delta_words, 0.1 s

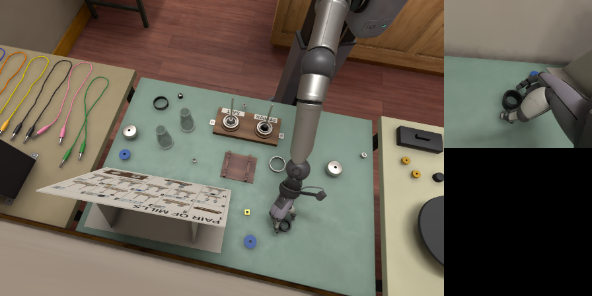R 219 875 122, 31 86 -40, -79 0 -61, 37, tips 12 5 105, 13 73 105, 5 36 63, -8 34 56. Base. Camera 897, 1 91 41, 100 -2 0

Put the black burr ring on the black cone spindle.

R away 1 close 1t500500500i500500500m500500500r500500500
